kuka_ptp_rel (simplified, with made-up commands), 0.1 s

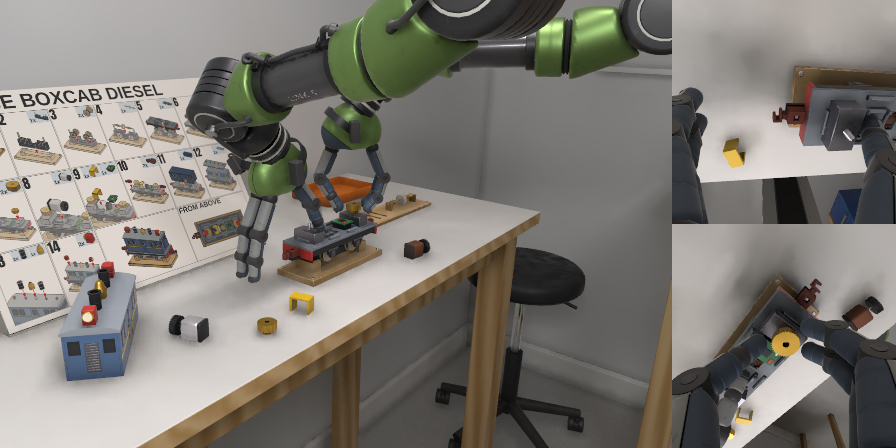R joints -17 11 75 20 -54 146, 555 -47 90, -3 -3 -100, -72 -69 4, 28, tips 0 -23 145, 12 22 147, -12 22 147. L joints -2 19 56 49 -80 78, 558 105 56, 0 -14 -99, -3 -99 14, 126, tips 0 75 146, 12 -74 147, -12 -74 147. Torso joints 843. Base. Camera 26 689 351, 58 -76 -31, -79 -61 2

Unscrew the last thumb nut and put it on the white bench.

R: GRIP(18.4)
L: GRIP(117.0)
